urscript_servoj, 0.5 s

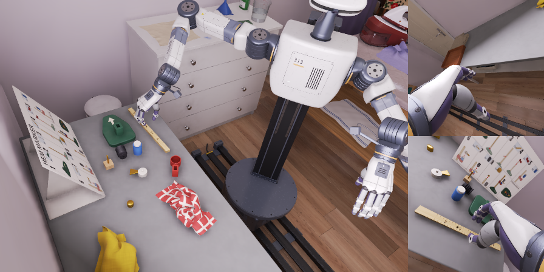R joints 70 102 -93 115 -133 47 -112, 406 -558 72, -1 0 -100, 83 -55 -1, 35, tips 15 22 124, 24 72 125, 6 72 126, -10 40 66, -21 39 60. L joints 54 42 -29 112 46 -102 37, 570 256 244, 0 0 -100, -100 0 0, 96, tips 15 12 123, 21 -106 124, 4 -106 125, -13 -107 122, -28 -104 102. Torso joints 694. Base. Camera 1274 -51 991, -68 -20 -70, -37 92 10
servoj([1.2178, 1.7832, -1.6231, 2.0011, -2.3171, 0.8250, -1.9629]) # right
rq_move(162) # right
set_thumb([0.015, 0.022, 0.124]) # right
set_index([0.024, 0.072, 0.125]) # right
set_middle([0.006, 0.072, 0.126]) # right
set_ring([-0.010, 0.040, 0.066]) # right
set_little([-0.021, 0.039, 0.060]) # right
servoj([0.9430, 0.7400, -0.5030, 1.9511, 0.8080, -1.7838, 0.6372]) # left
rq_move(0) # left
set_thumb([0.015, 0.012, 0.123]) # left
set_index([0.021, -0.106, 0.124]) # left
set_middle([0.004, -0.106, 0.125]) # left
set_ring([-0.013, -0.107, 0.122]) # left
set_little([-0.028, -0.104, 0.102]) # left
set_torso([0.694])
set_base([0.000, 0.000, 0.0000])

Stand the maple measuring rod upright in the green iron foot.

servoj([1.1761, 1.7776, -1.6688, 1.9467, -2.3378, 0.6837, -2.0110]) # right
set_base([0.000, 0.000, -0.0001])
